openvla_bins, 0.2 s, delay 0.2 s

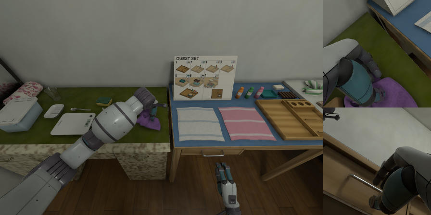R 311 335 703, -1 -53 85, 0 -85 -53, 26, tips 21 35 153, 30 81 154, 5 81 154. L -56 59 835, -2 78 62, -7 62 -78, 26, tips 22 -35 153, 30 -83 154, 6 -80 155. Base. Head 0 46. Camera 1394, 0 -70 -72

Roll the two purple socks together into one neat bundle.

128 128 128 128 128 128 56 128 128 128 128 128 128 128 128 128 128 130 126 132 128 128 34 128 126 128 128 130 128 128 131 128 128 128 128 128 128
